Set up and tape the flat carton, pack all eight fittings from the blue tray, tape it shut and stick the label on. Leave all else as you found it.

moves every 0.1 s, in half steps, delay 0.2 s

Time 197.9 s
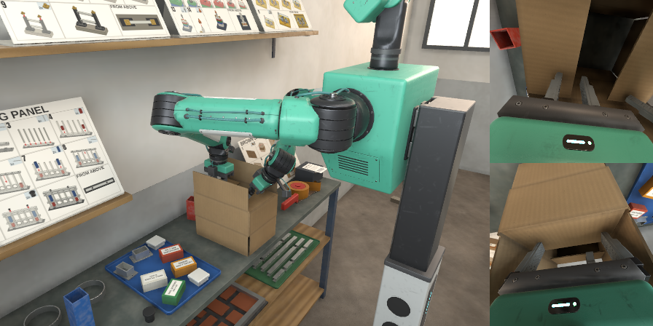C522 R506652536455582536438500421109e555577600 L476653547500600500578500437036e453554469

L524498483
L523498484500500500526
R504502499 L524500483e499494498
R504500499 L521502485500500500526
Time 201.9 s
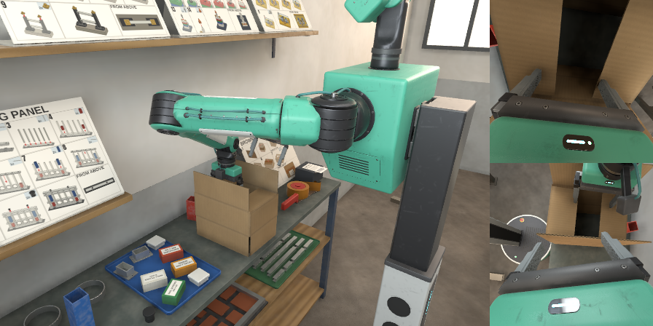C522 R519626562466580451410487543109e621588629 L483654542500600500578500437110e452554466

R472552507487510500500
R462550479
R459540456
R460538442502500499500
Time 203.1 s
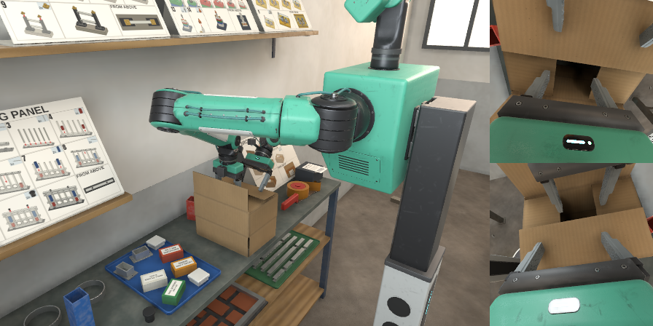C522 R503650554458570442419500559109e612605620 L486650543500600500580500440075e452552467

L505436488502430499494e499462483
L503444485503426500500
L502452480504426502497
L500466474507426502500
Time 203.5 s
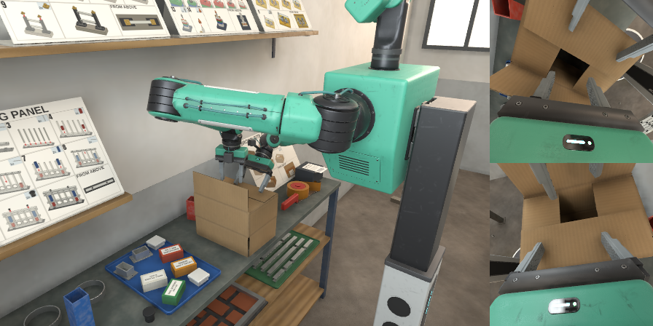C522 R503651553458570442419500559109e612606620 L488636542500600500597500477061e452544464

L500480469509426505500e495486465
L501488463512426505500e495488463
L501492463512428505496e496494467
L501496463512428505500e495500465
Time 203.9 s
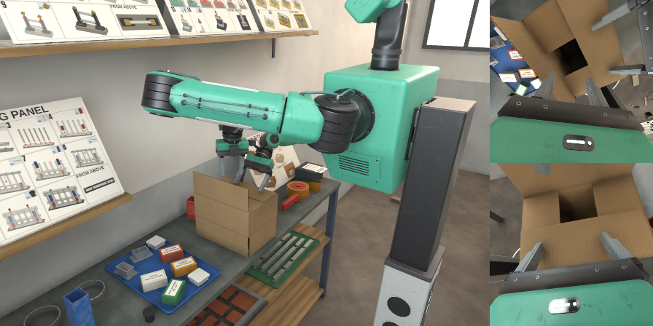C522 R503651553458570442419500559109e612606620 L488628537497600504595502530058e451539457

L501502466511434507500
L499522477509454505500
L505544493505474503500
L522544523505490506500
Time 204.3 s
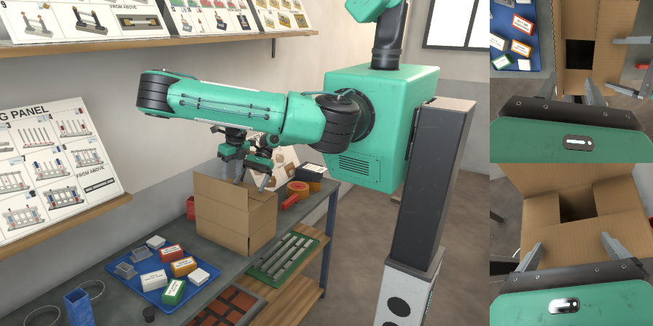C522 R503651553458570442419500559109e612606620 L488628529488599510565501576054e450540450

L538530549507498512500e510520582
L547528560512500518500e515524591
L544540557515500519500e520538587
L537558545515500519500e519552577
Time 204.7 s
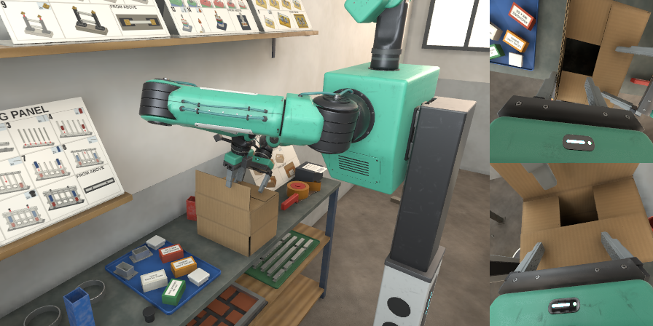C522 R503651553458570442419500559109e612606620 L492636533482598513559500581054e450544458

Re495496497 L527566532515500519500e519558564
L517566517513502513500e515556540
L508558506509502508500
L503534500
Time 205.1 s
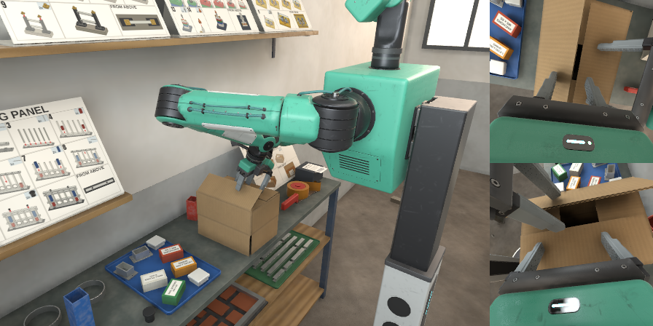C522 R503651554458570442419500559109e612605620 L499645543468592522559501581054e455553475

hold
hold
hold
R523482528
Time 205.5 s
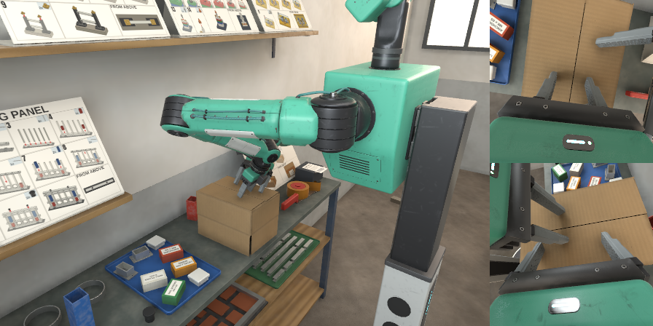C522 R503651553458570442419500559109e612605620 L500652544464590527560500580054e456559478

R546468556505500496492
R563486570514500491500
R571524568523500484492
R573550567528500480500
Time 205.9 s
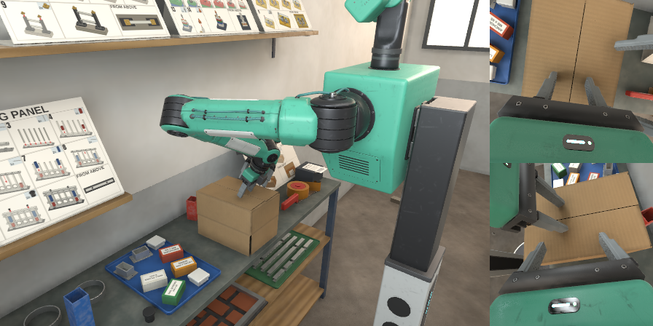C522 R509647561459572444419500559101e617602622 L500652544465590526560500580054e456559478

R571558568529502479492
R574564568528502477500e533478512
R576562570528500477492e529480510
R576562570529500479500e526484507
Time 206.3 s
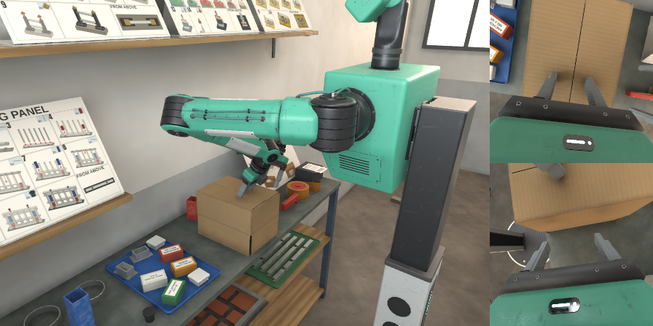C522 R524658575470586460420500560085e627597626 L500652544465590526560500580054e456559478

R576560567529500479491e525488505
R576560567529502479500e521490503
R574560568531502477492
R576560570531500477500
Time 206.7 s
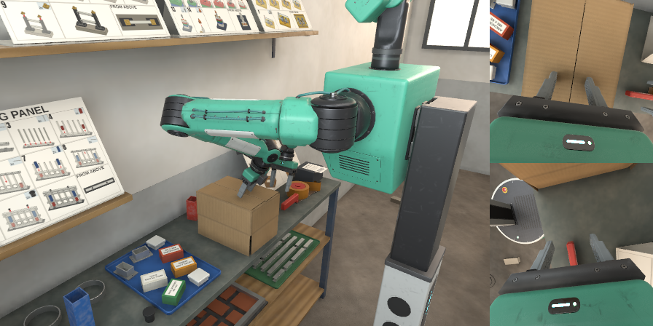C522 R540671590484596479420500560068e634593628 L500652544464590526560500580054e456559478

R570554564528500480500
R546532540517500486500
hold
R500500500
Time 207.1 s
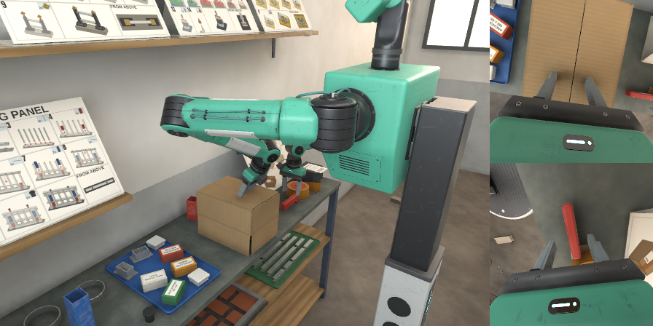C522 R555683604499600498420500561060e638593627 L500652544464590526560500580054e456559478

hold
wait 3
R497498497
hold
hold
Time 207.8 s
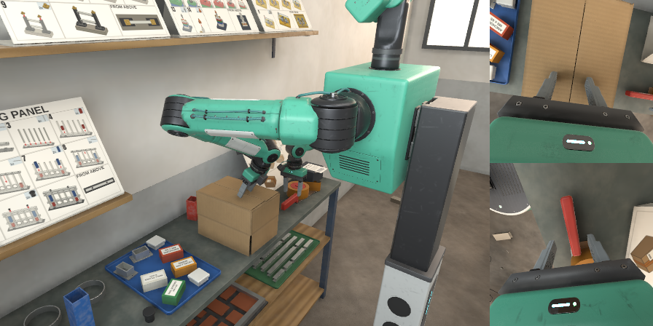C522 R556684605500600499420500561060e638593627 L500652544464590526560500580054e456559478

R500498497
hold
R505510506500500500494
R515534524
R522550533503500500491
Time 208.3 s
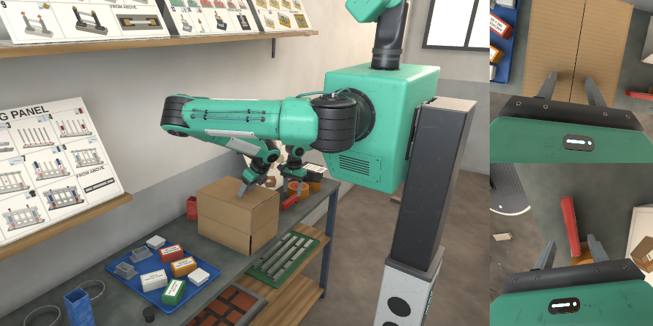C522 R556684605500600499420500560060e638593627 L500652544464590526560500580054e456559478

R523552531e502510496
R514548520
R505546509
R503536500
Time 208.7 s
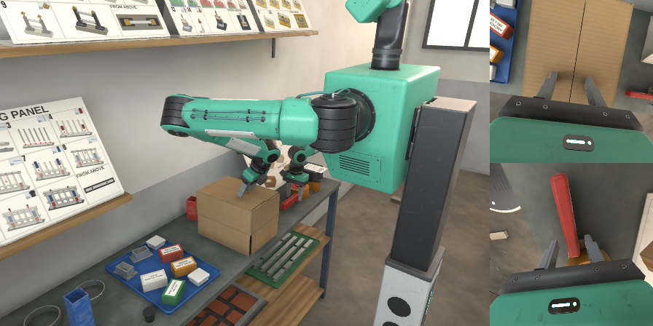C522 R560695611500600500420500560050e639595626 L500652544464590526560500580054e456559478

hold
hold
hold
R499498498500500500460
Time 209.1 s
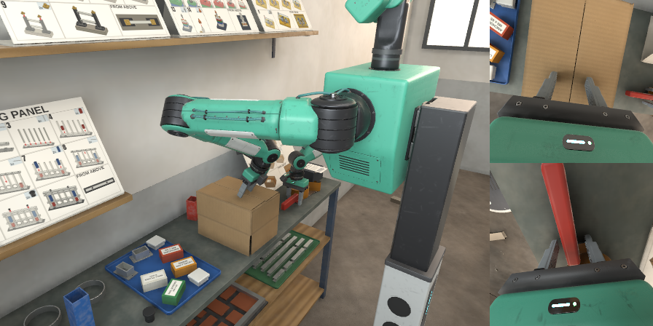C522 R560700612500600500420500561050e639597625 L500652544465590526560500580054e456559478

R499498498500500500460
R499498498500500500461
hold
hold
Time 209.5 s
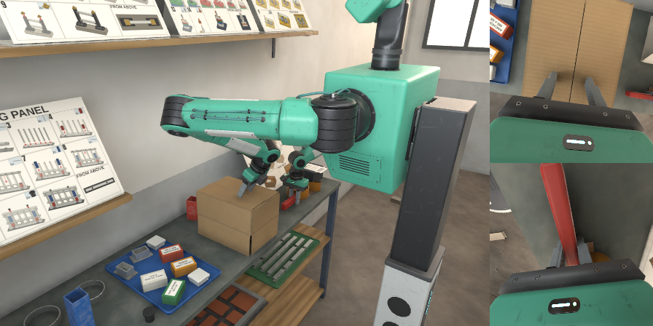C522 R560700612500600500420500561022e639597625 L500652544464590526560500580054e456559478

hold
R500484497
R499460498
R500440500
R500430500
R500430500e507468512
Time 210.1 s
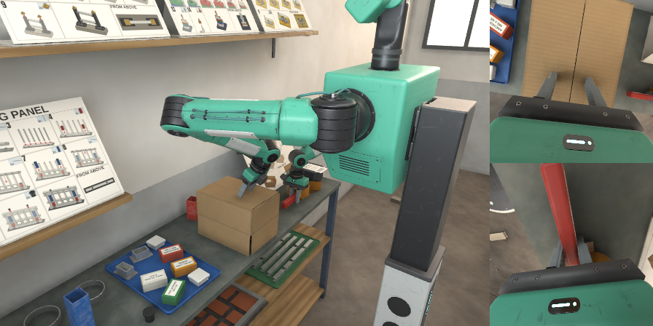C522 R560697611500600499420500561022e640596626 L500652544465590526560500580054e456559478

R499430498e505468512
R499446498e504478507
R499472498e500492503
Re496498501
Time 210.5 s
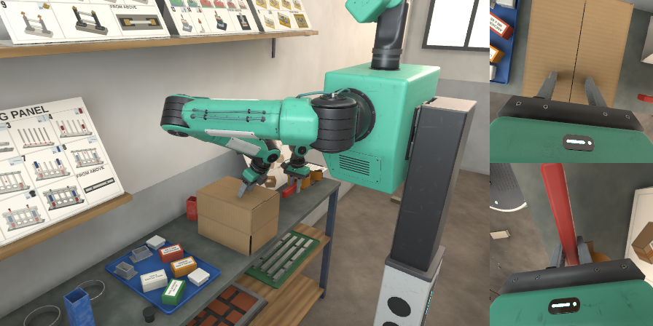C522 R560683612499600500420500561022e643589628 L500652545465590526560500580054e456559478

hold
hold
R471462487490498510500
R443426474478496521500
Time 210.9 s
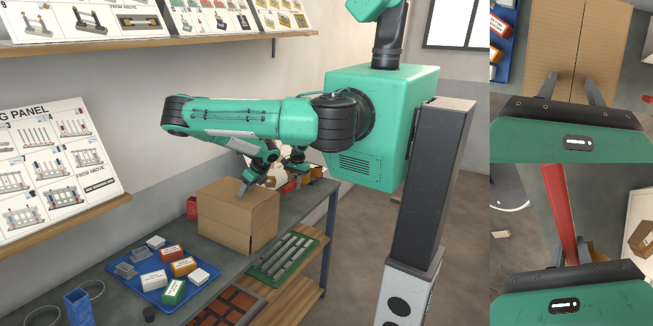C522 R560680612500600499420500560022e644588629 L500652545465590526560500580054e456559478

R427406472472496526500
R426406470472496526500
R426406470472496526500
R428406469472496528500e487490506
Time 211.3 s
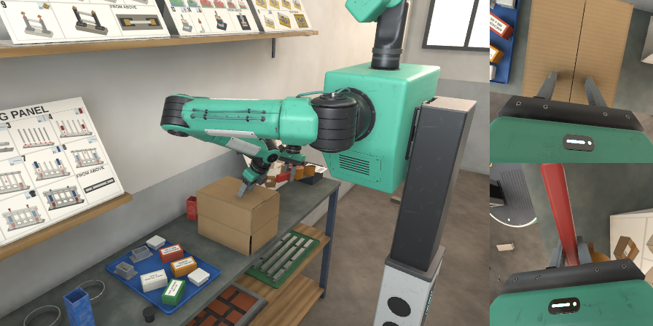C522 R549666607485597483419498559022e644586629 L500652545465590526560500580054e456559478

R429406470472498528500e484492506
R429406470472498526500e480498504
R429406470472496526500e476504502
R429406470472496528500e472508500
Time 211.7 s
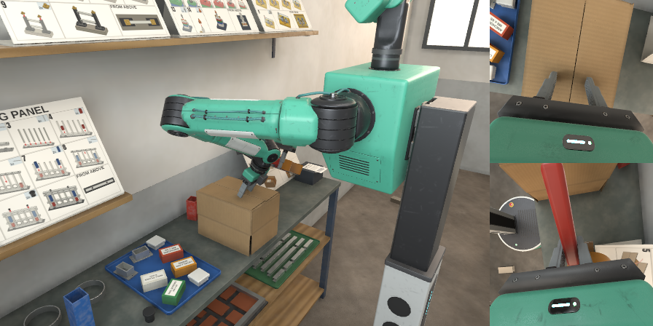C522 R534647601468587462418495558022e643583630 L500652545464590526560500580054e456559478

R430404472472496528500
R430404472470496527500
R432404473472498526500
R432406471472498526500
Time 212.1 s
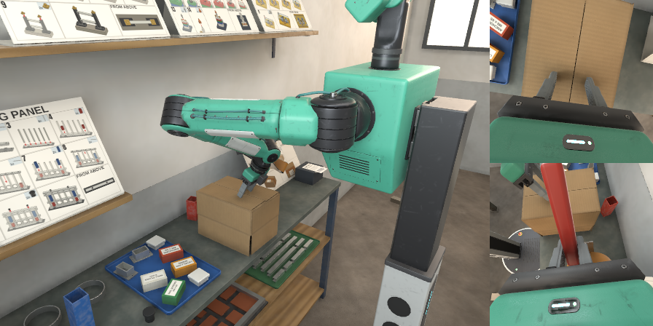C522 R519628595454568443418491556022e638585630 L500652545465590526560500580054e456559478

R431412466470496527500
R427420462467496529500
R422430453467496532500e433550475
R419442445467498532500e425558466
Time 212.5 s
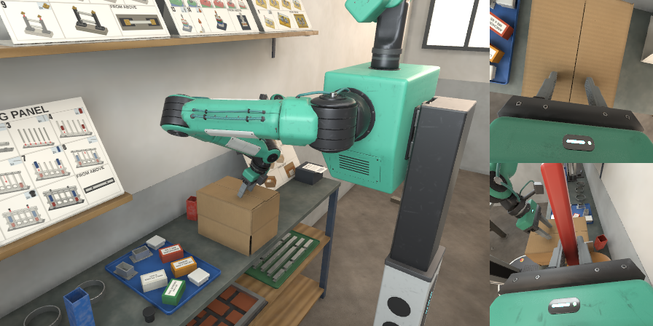C522 R504609589445543429418488556022e629590629 L500652545465590526560500580054e456559478

R415456443469498528500e416564455
R412470443471498524500e407560447
R407482450478498518500e400542448
R404494455488498510500e397524450
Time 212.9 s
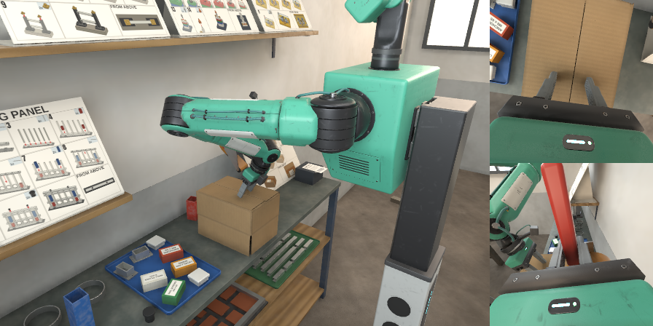C522 R487598579441512420420484557022e614602622 L500652545465590526560500580054e456559478

R403504463495500504500e398506454
R408516470e406496458
R428534479500502497500e427500462
R455552486499500496500e450508464
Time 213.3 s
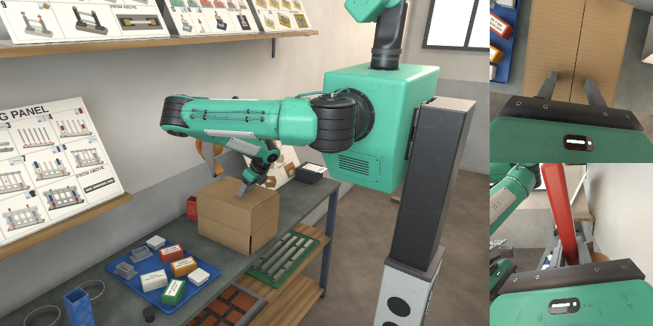C522 R466598571441500419420484558022e593609612 L500652544465590526560500580054e456559478

R479568497499500496500e473516468
R494574499499500496500e486520473
R500564500494500489500e491516479
R500544500490500485500e491508486
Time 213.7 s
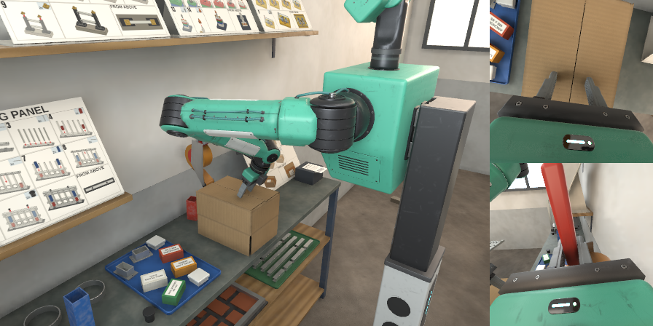C522 R457609569441501419420487558022e582610604 L500652544465590526560500580054e456559478

R500522500491500489500e491502492
R503508497495500494500e495500497
Re496498498
hold
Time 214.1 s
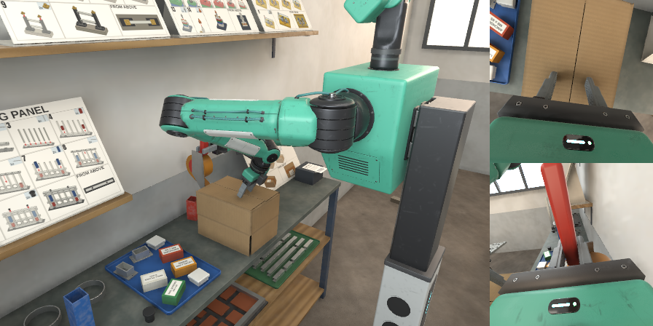C522 R456618569441500419419494559022e581613601 L500652544465590526560500580054e456559478

R505494496
R503484497
R502468499
R505454496499498498500
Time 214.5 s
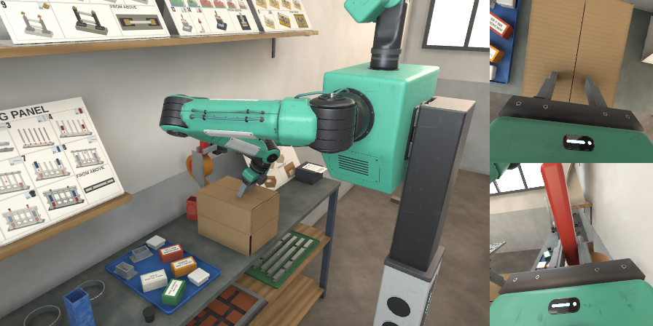C522 R456618569441501420420494559022e582613601 L500652544465590526560500580054e456559478

R508448494500500500500
R514448489503500503500
R521452485504498507500
R534464475510498515500e524500514
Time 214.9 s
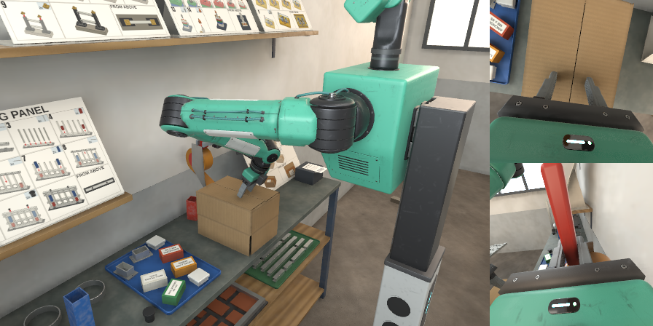C522 R457609569441501420420492559022e582611604 L500652544465590526560500580054e456559478

R546476468514498520500e536510512
R549488465516500523500e540518508
R550496464516500523500e539524504
R549500462515498521500e538522500
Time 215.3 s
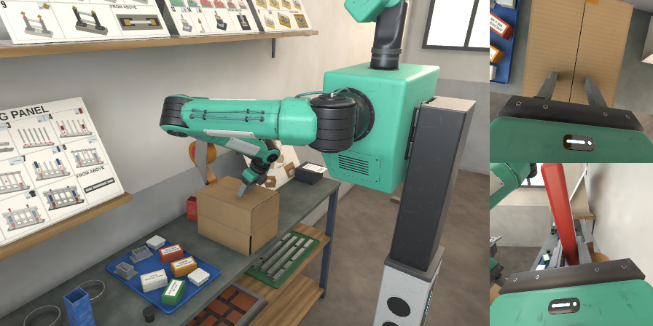C522 R464603564441501419421477557022e588611607 L500652544465590526560500580054e456559478

R549506462515498519500e537522498
R549508462511498514500e537520498
R549510465509498511500e538518500
R546510468506498508500e536516499
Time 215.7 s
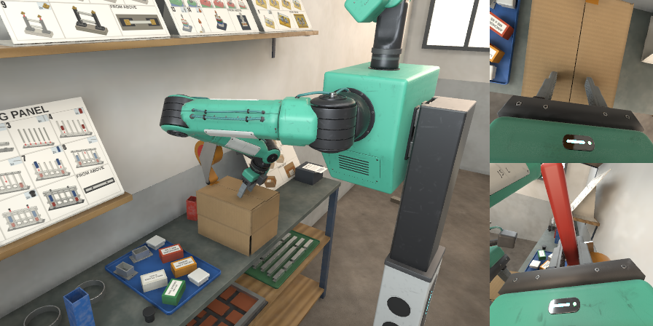C522 R474604556441501420427457553022e597616607 L500652544465590526560500580054e456559478

R540510470505500506500e531512500
R526508481e518508500
Re504502499
hold
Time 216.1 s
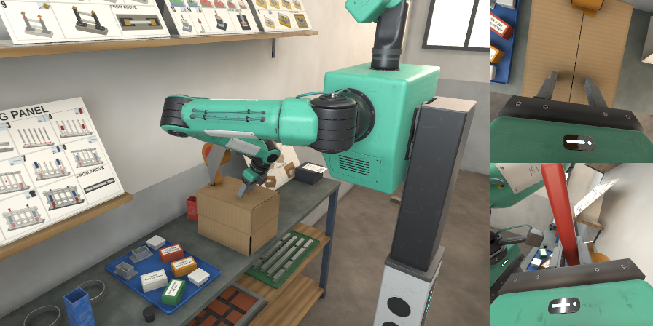C522 R483605550441500420431449551022e605620607 L500652544464590526560500580054e456559478

hold
R502504499 L500494497
R505504496 L495478491499500498511
R509506492500500497500 L474478462e483478454
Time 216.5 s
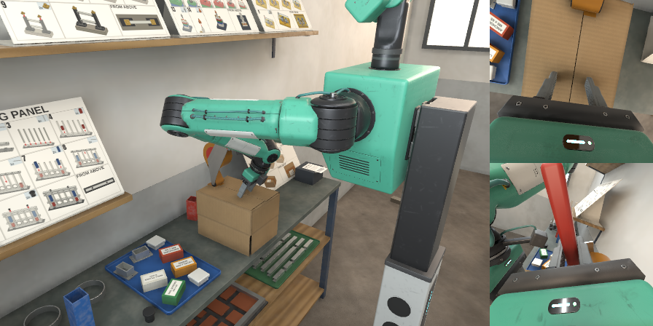C522 R483605549441500419431449551022e606620607 L500652544465590526559500580054e456559478

R514506489 L453488430500498500521e471478418
R517506486 L439496410e470480398
R517506483500500497500 L440500412500500500504e475484394
R526508481502500499500 L455504436e483504407
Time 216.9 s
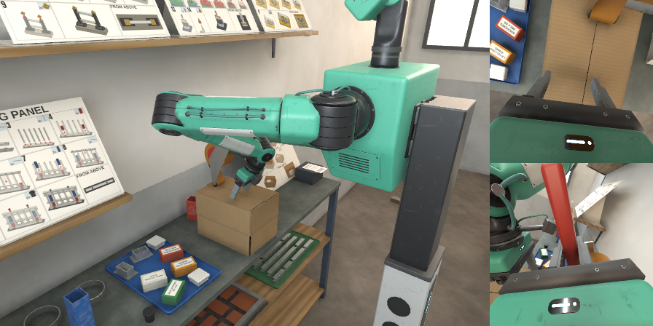C522 R486605548441500419431447550022e609620607 L492649533465590526559500581076e451554464

R535510476503500503500 L473510460e491522432
R546514470505498506500 L489516480e499530467
R550514467506498508500 L499518493
R555514463505500506500 L501512502
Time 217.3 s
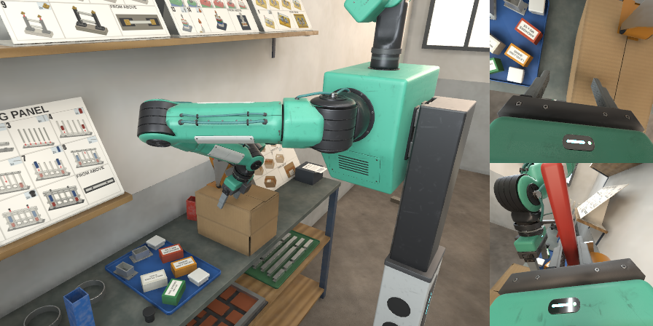C522 R492607542441500419434442548022e614623607 L485651523465590526559500580080e449557448

R558514460505500506500 L503512500
R563514456504500505500e546510499
R564514455504498502500e547506500
R564514452504498502500e547504498
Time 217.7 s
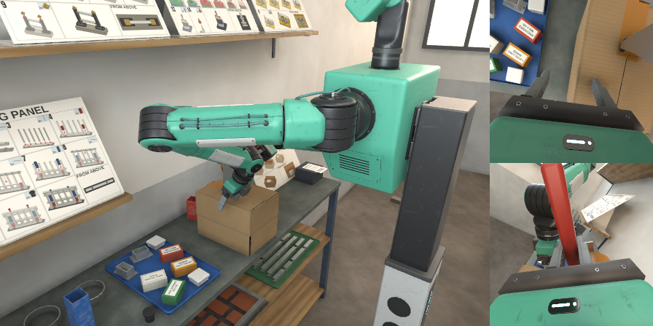C522 R502608535441500420439435545022e621624605 L485652523465590527559499581080e449558448

R564514452503498503500e547502498 L500510497
R567514453503500503500e547502498
R567514453504500502500e547500498
R566512454503498500500e545500494
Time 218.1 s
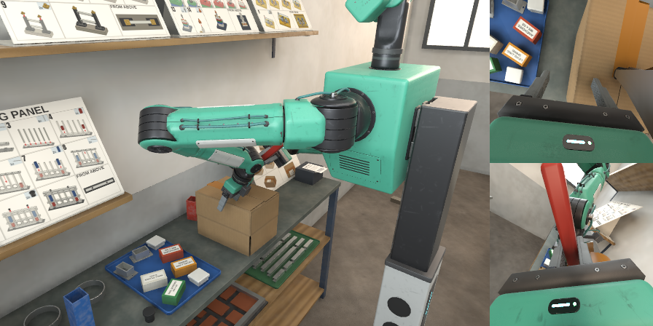C522 R516610526441500419443429542022e631626605 L485652523465590528559498581080e449558447

R564512452501498502500e543498493
R564514452503500503500e543498493
R566514451504500502500e542496494
R566512454503498500500e540496495
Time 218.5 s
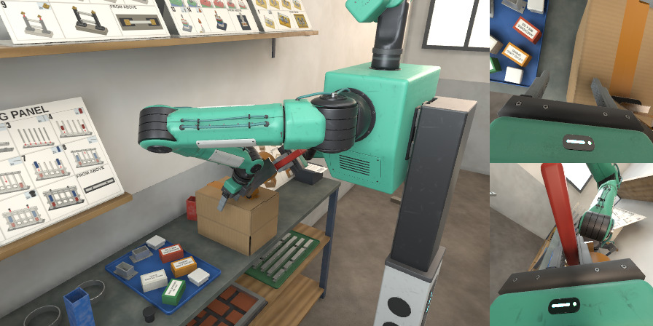C522 R529612516441500420447425539022e642626603 L485652523465590528559498581080e449559447

R561510458503498500500e536496494
R550508464e529496494
R538508471e522496495
R523520481499498498500e520502489
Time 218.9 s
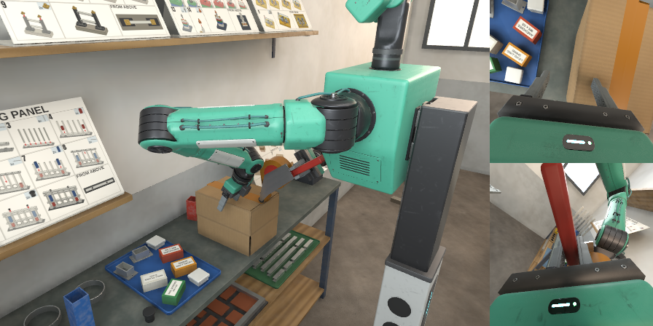C522 R542614507441501420450421536022e651625601 L485652523465590528559498581080e449559447

R511528491502500506500e517510483
R499534498509500514500e515514477
R494530502513500515500e511514478
R495516504510500512500e504508486
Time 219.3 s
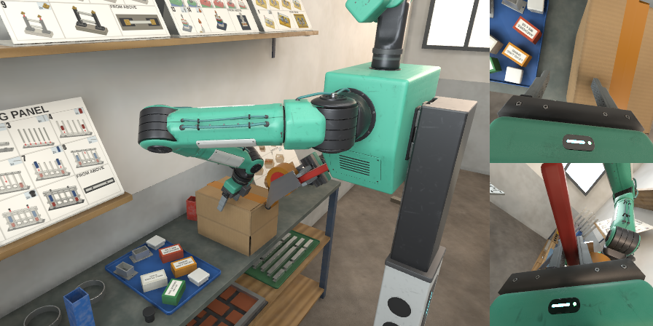C522 R546619504441500419450421536022e655626599 L485652523466590528559498581080e449559447

R497504503e500504497
Re497502500
R495498504
hold
R497498503
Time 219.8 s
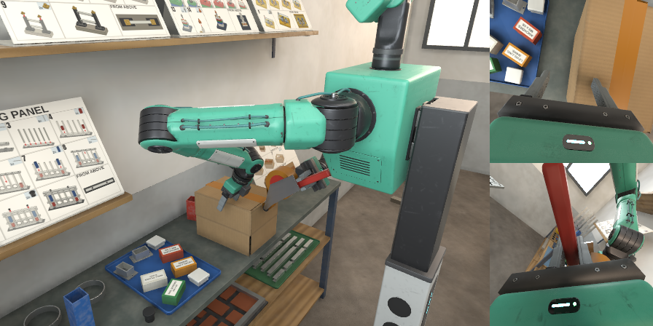C522 R546623504441500419453418534022e657627596 L484652523465590528559498581080e449559447

R498506501
R502516499
R500524500
R499530498
R498534501
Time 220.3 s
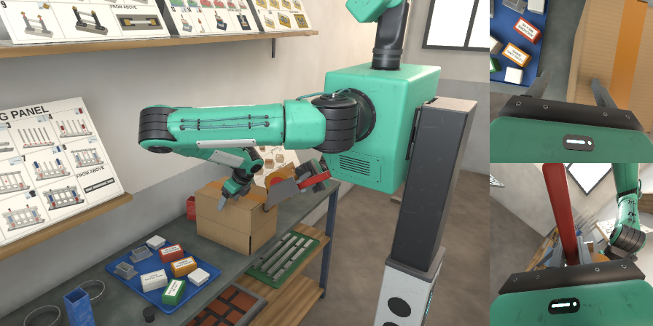C522 R546625504441500419454418533022e658628595 L484652523465590528559498581080e449559447

R497530503503500503500
R482506512494500492500
R467478522486500480500e461492532
R459462529483500476500e450484546
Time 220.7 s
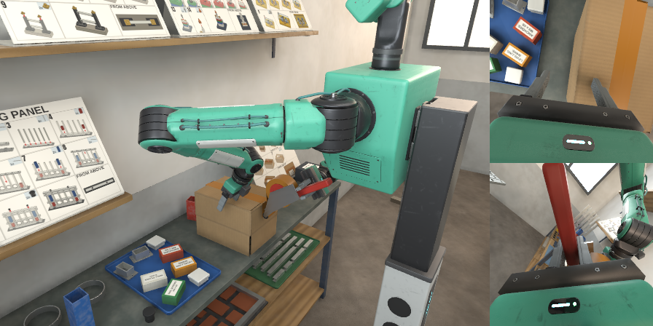C522 R546631504441500419454418533022e661630590 L484652523465590528559498581080e449559447

R459460531483502476500e450482543
R459460529483502476500e454484538
R465460526484500477500e460482536
R501460514491500489500e493476529 L501506494
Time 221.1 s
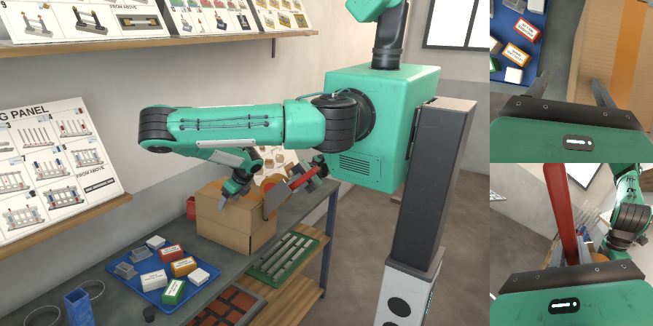C522 R539626509441500419440433544022e652628598 L484652523465590528559498581080e449559447

R542462507e533470522 L498500491
R564462525e566462518 L495488488
R563462552e581454514 L494476487
R560462567500500503500e586446510 L494468487
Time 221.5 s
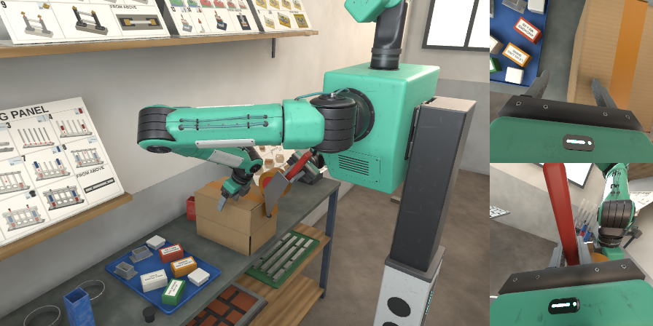C522 R538619513441501419433444549022e651622604 L484652523466590527559498581080e449558447

R555464564 L494470487
R535476539 L496482493
hold
hold
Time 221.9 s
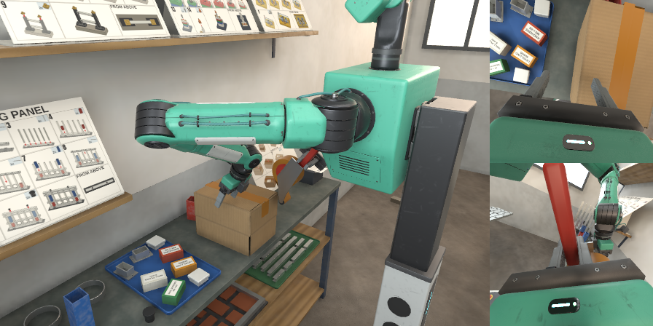C522 R551611525441500419433444549022e668611607 L483646520465590526559500581080e448554443

R499498498
hold
hold
R504498499 L505498496
